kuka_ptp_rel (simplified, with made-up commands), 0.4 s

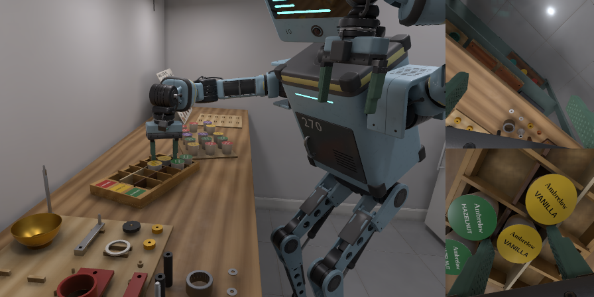R joints 111 32 -78 79 -100 95 -37, 603 -201 55, 0 -1 -100, 99 -11 0, 59. L joints 18 127 42 114 132 -94 44, 385 311 327, 0 0 -100, 0 100 0, 110. Torso joints 340. Base. Camera 887 750 421, -44 -84 -31, -89 45 5

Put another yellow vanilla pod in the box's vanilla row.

R: PTP_REL {A1 2.22, A2 0.90, A3 1.15, A4 1.43, A5 1.66, A6 2.76, A7 0.52}
